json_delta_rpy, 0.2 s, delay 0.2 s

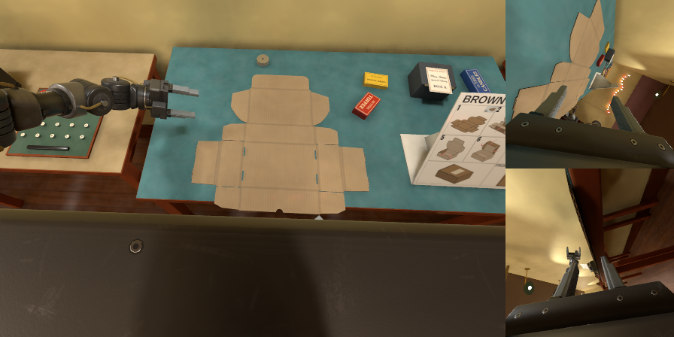R 260 -186 10, 77 64 -5, -8 0 -100, 42. L 585 204 139, 12 -94 -33, 18 -31 93, 81. Base. Camera 109 2 746, 40 1 -92, 3 -100 0

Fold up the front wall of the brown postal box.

{"right": {"position": {"x": -0.1, "y": 0.1, "z": -0.6}, "rotation": {"roll": 0.0, "pitch": -0.3, "yaw": 0.2}, "grip": 0.35}}
